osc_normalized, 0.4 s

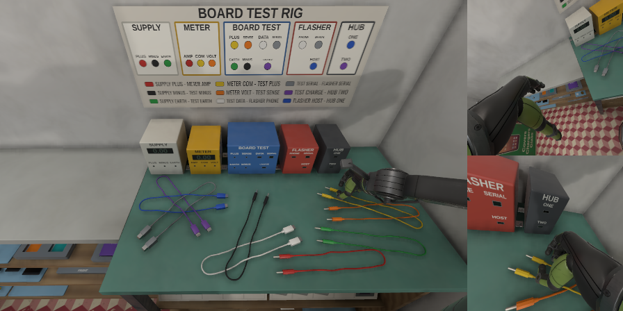R 425 -509 9, 22 22 -95, 71 -71 0, 12, tips 19 27 109, 17 66 109, 6 43 74, -10 40 66, -21 39 59. L 333 326 258, 0 0 -100, -100 0 0, 96, tips 15 12 123, 21 -106 124, 4 -106 125, -13 -107 122, -28 -104 102. Base. Head -19 42. Camera 102 -28 585, 70 -24 -67, -32 -95 0

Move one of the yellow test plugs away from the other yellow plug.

[-0.104, -0.085, 0.162, 0.000, 0.000, 0.000, 0.78, -0.013, 0.020, -0.013, 0.000, 0.000, 0.000, 0.000, 0.000, 0.000, 0.000, 0.000, 0.000, 0.000, 0.000, 0.000, -0.012, 0.001, 0.003, 0.000, 0.000, 0.000, -1.00, 0.000, 0.000, 0.000, 0.000, 0.000, 0.000, 0.000, 0.000, 0.000, 0.000, 0.000, 0.000, 0.000, 0.000, 0.000, 0.000, 0.000, 0.000, 0.000, 0.000]
